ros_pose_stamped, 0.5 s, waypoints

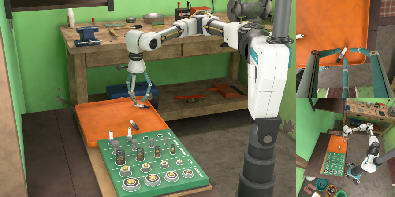R 499 -346 51, 0 0 -100, -25 -97 0, 35, tips 0 -24 200, 21 12 199, -21 12 199. Base. Camera 401 1334 825, 3 -91 -41, -100 -3 -1
pose: {position: {x: 0.4989, y: -0.3461, z: 0.0509}, orientation: {x: 0.992, y: -0.128, z: 0.001, w: 0.000}}
gripper: {position: 0.0353}
thumb: {thumb_x: 0.0000, thumb_y: -0.0240, thumb_z: 0.1998}
index: {index_x: 0.0208, index_y: 0.0121, index_z: 0.1995}
middle: {middle_x: -0.0209, middle_y: 0.0121, middle_z: 0.1995}
base: {forward: 0.0000, left: 0.0000, turn_left: 0.000}

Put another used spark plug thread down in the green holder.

pose: {position: {x: 0.4981, y: -0.3461, z: 0.0301}, orientation: {x: 0.992, y: -0.128, z: 0.001, w: 0.001}}
gripper: {position: 0.0354}
index: {index_x: 0.0211, index_y: 0.0120, index_z: 0.1994}
middle: {middle_x: -0.0210, middle_y: 0.0121, middle_z: 0.1994}
base: {forward: 0.0001, left: 0.0003, turn_left: 0.000}
